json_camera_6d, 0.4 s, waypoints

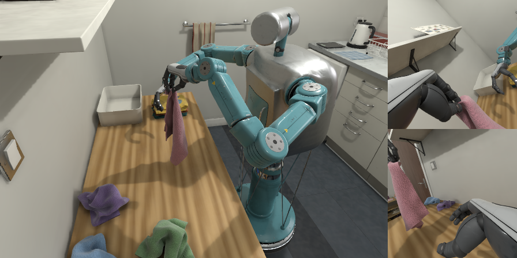R -129 -113 1196, 39 89 -25, -85 24 -46, 56, tips 15 11 124, 21 83 125, 4 82 126. L -87 -155 892, -40 54 74, 69 71 -14, 0, tips 16 -33 123, 21 -46 124, 4 -43 123. Base. Camera 772, 0 -83 -56
{"right": {"position": [-0.129, -0.113, 1.196], "rotation": [0.351, -0.396, -0.849, -0.851, 0.243, -0.465], "gripper": 0.056, "thumb": [0.015, 0.011, 0.124], "index": [0.021, 0.083, 0.125], "middle": [0.004, 0.082, 0.126]}, "left": {"position": [-0.087, -0.155, 0.892], "rotation": [0.597, -0.452, 0.662, 0.693, 0.707, -0.143], "gripper": 0.000, "thumb": [0.016, -0.033, 0.123], "index": [0.021, -0.046, 0.124], "middle": [0.004, -0.043, 0.123]}, "base": [0.000, 0.000, 0.000]}

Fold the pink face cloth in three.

{"right": {"position": [-0.131, -0.105, 1.178], "rotation": [0.313, -0.465, -0.828, -0.837, 0.277, -0.472], "gripper": 0.057, "thumb": [0.015, 0.011, 0.124], "index": [0.021, 0.083, 0.125], "middle": [0.004, 0.083, 0.126]}, "left": {"position": [-0.087, -0.155, 0.892], "rotation": [0.730, -0.384, 0.566, 0.590, 0.771, -0.239], "gripper": 0.000, "thumb": [0.020, -0.070, 0.104], "index": [0.017, -0.021, 0.109], "middle": [0.006, -0.034, 0.117]}, "base": [0.000, 0.000, 0.000]}
